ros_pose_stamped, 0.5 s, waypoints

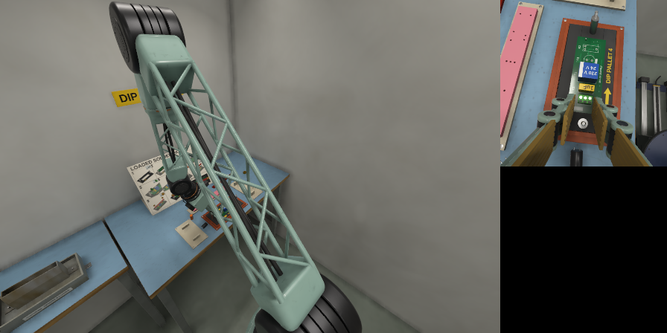R 622 -225 46, 0 -42 -91, -100 -1 0, 30. Base. Camera 39 144 803, 55 -62 -56, -75 -66 0
pose: {position: {x: 0.6217, y: -0.2246, z: 0.0462}, orientation: {x: 0.693, y: -0.688, z: 0.152, w: 0.152}}
gripper: {position: 0.0303}
base: {forward: 0.0000, left: 0.0000, turn_left: 0.000}

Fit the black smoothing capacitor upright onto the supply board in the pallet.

pose: {position: {x: 0.6217, y: -0.2246, z: 0.0718}, orientation: {x: 0.693, y: -0.688, z: 0.152, w: 0.152}}
base: {forward: 0.0001, left: 0.0000, turn_left: 0.000}
